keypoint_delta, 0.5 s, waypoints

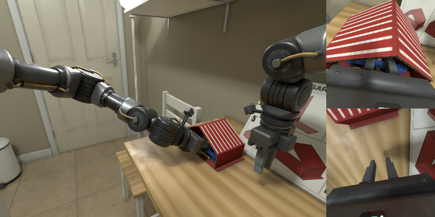R 272 306 349, 0 100 0, 88 0 47, 26. L 166 345 514, 78 47 41, 47 0 -88, 24. Camera 374, 0 37 93, 100 -1 0

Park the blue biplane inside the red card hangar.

R500500500 L426449461
